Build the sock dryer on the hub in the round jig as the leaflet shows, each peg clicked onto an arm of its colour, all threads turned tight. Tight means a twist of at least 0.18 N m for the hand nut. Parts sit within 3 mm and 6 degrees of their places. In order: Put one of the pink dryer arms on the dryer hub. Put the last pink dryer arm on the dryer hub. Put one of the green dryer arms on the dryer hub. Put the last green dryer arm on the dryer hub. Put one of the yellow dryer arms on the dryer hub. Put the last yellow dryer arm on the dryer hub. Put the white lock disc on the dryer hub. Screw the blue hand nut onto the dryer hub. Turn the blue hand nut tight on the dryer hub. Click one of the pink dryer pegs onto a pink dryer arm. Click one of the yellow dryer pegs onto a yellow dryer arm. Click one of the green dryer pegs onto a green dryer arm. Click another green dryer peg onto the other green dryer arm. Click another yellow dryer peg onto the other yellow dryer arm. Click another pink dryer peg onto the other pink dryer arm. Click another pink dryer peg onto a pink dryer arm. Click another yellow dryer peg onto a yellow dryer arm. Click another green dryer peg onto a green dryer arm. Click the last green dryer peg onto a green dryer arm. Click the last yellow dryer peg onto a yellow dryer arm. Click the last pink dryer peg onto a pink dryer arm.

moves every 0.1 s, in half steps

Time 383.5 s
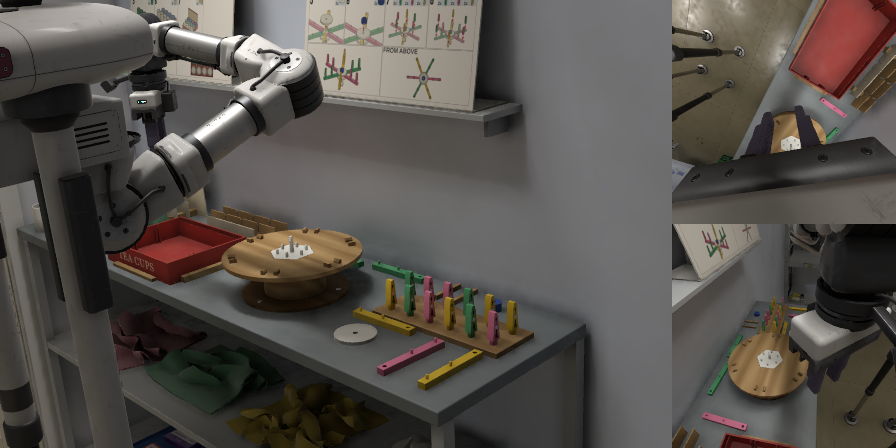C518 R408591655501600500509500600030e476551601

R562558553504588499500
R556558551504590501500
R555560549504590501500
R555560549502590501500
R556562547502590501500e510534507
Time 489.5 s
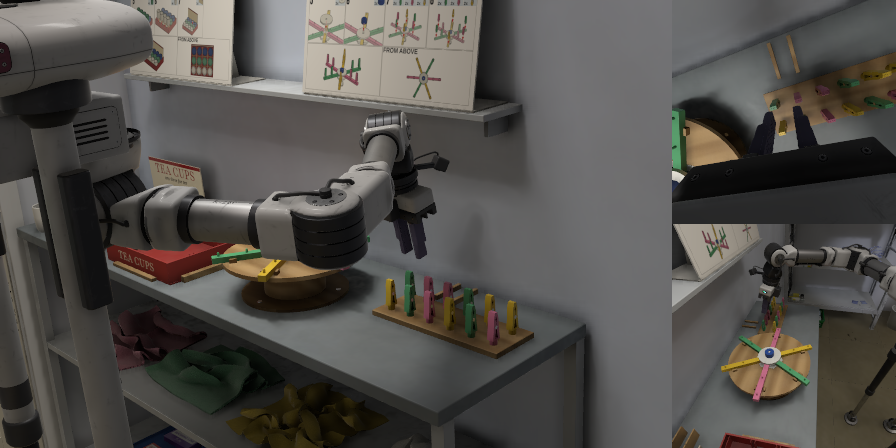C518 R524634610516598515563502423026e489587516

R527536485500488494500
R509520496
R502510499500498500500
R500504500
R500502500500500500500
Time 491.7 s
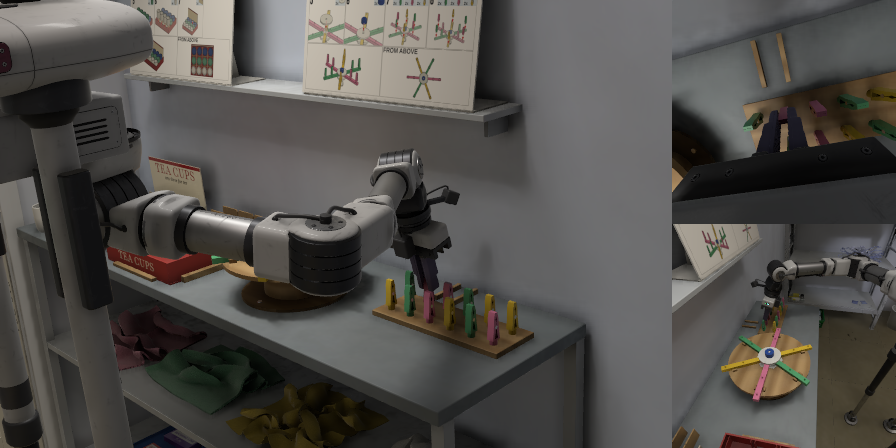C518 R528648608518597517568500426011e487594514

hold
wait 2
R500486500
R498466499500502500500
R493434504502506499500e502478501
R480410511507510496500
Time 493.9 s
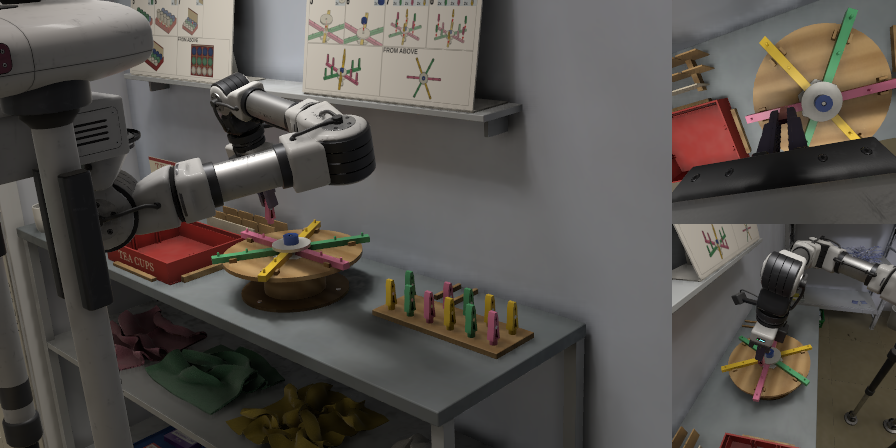C518 R456619657518597516565500424010e495573572

R464516523
R487514509
R497510503500498500500
hold
hold
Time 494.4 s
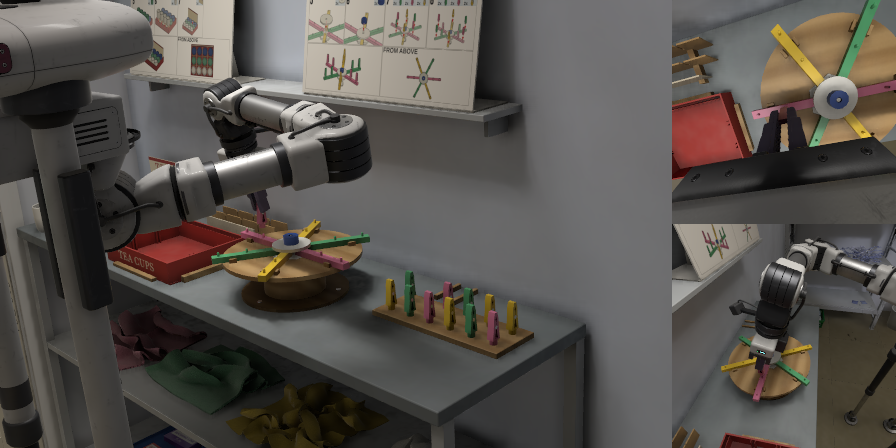C518 R453622659518597516567500426010e494574577

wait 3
R500506500
R500512500
R500514500
R500514500
R500514500
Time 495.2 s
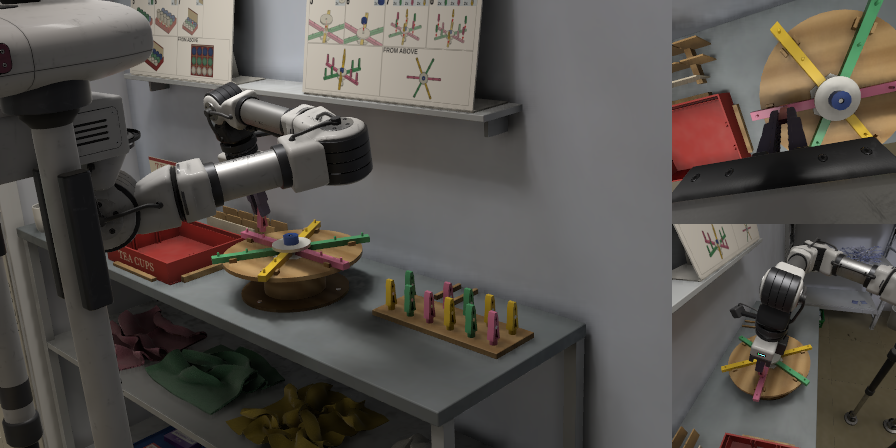C518 R453624659518597516567500426010e494575577

R501512498
R500512500
R500516500
R500518500
R500520500
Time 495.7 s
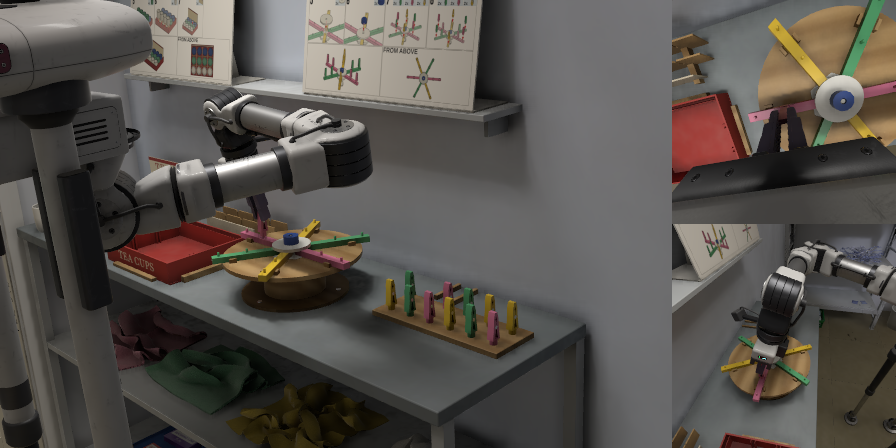C518 R453626659518597517567500426010e494576576

hold
hold
hold
R500500500
R500494500
R500492500
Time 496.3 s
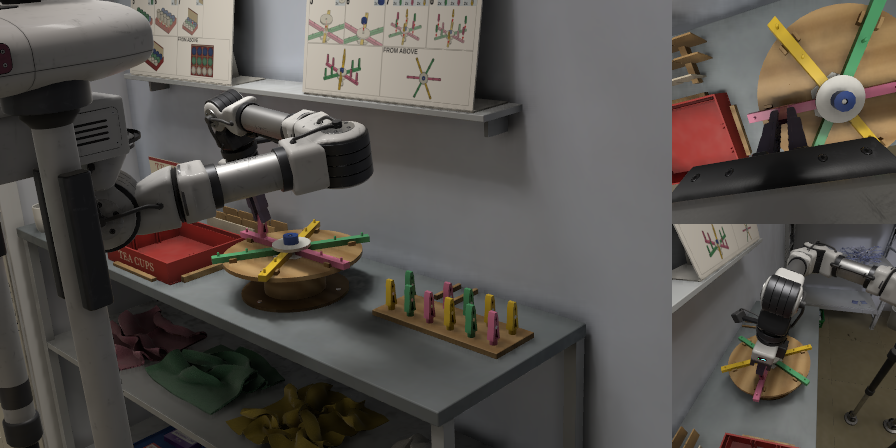C518 R453627659518597516567500426010e494576576

hold
R500496500
hold
hold
R500504500
R500508500500500500515
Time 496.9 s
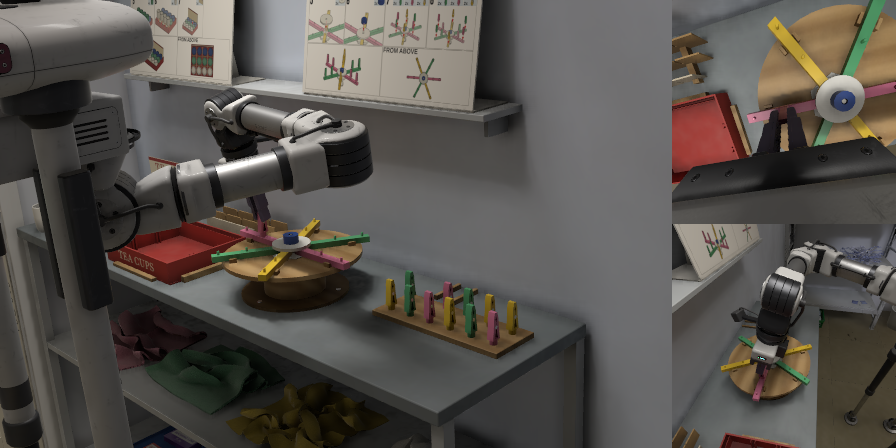C518 R453627659518597516567500426010e494576577

hold
hold
hold
hold
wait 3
R500486500
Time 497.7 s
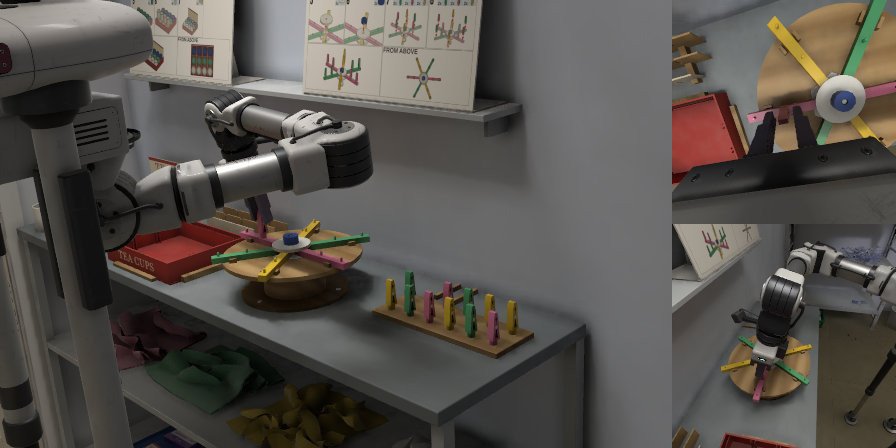C518 R453627659518597516567500426025e494576577

R502468501
R509440498500498500500
R519424491500496500500
R545422471501496498500
R570438449501494496500e511486424
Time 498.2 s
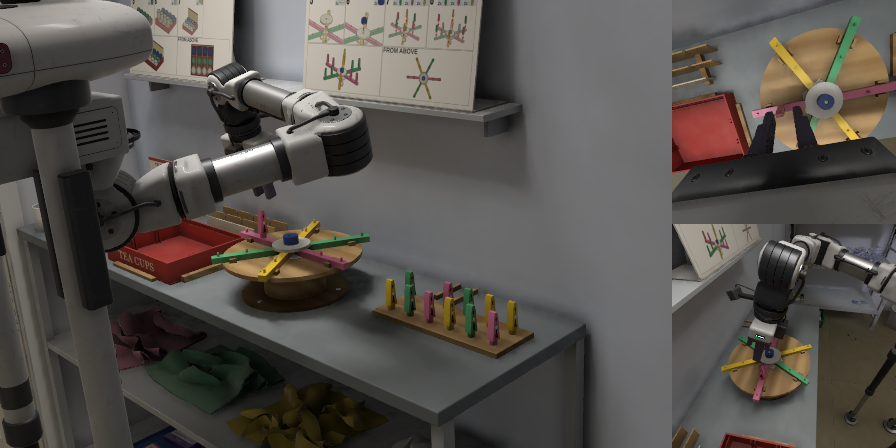C518 R457613657518597516568500427025e494569572

R588460431501494496500e513504400
R595482421501496496500
R596498417501496498500
R592510416501498498500
R590522415
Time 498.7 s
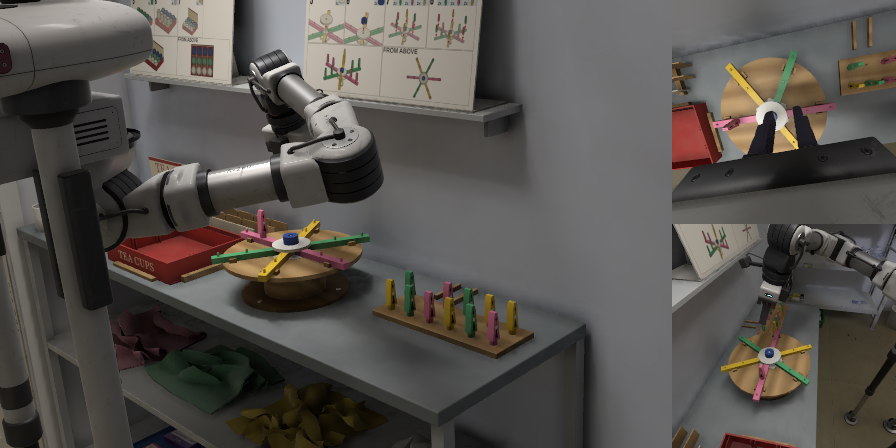C518 R480608637520596519571499430025e496573543

R590532415
R587544418
R582556421498502501500e476554414
R576570428497504503500
R570580434497506503500
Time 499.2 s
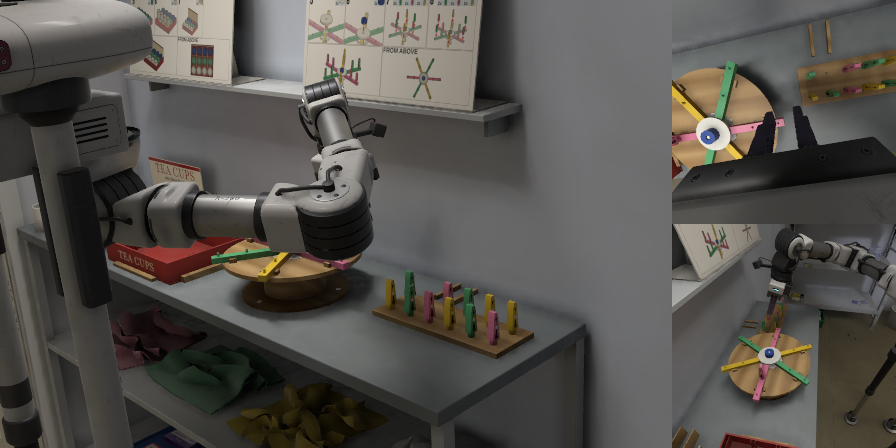C518 R502620617519597518571499429025e490585520

R557586445
R541582457499504502500
R523562475499504502500
R511540491500504500500
R502520499
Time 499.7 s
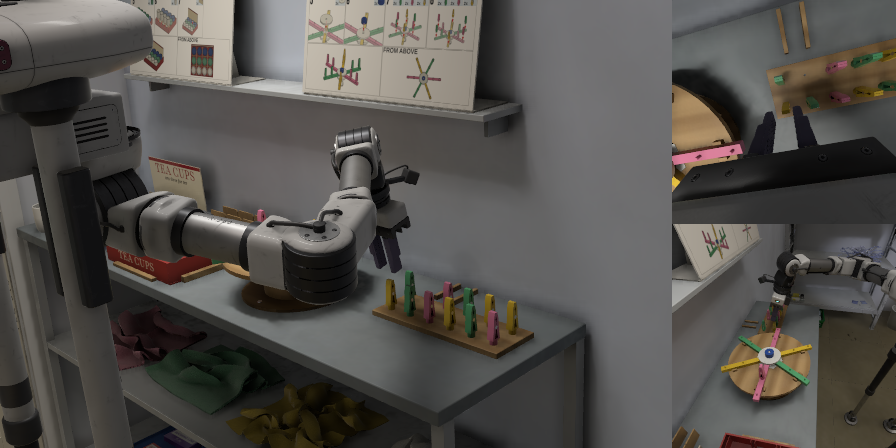C518 R511638608517597516568500427025e485595511

R500510500
hold
hold
hold
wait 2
R500510500
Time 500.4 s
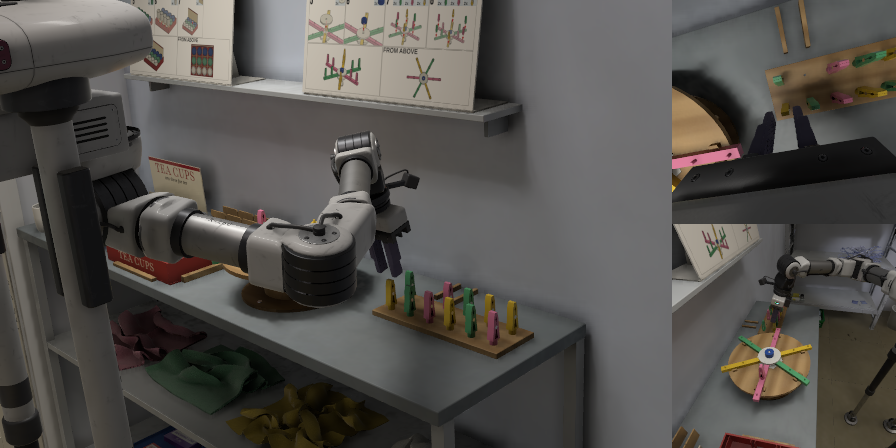C518 R511639608518597516568500426025e485596511

R502520499e499520502
R502530499e498522499
R500534500
R500528500
R498524499
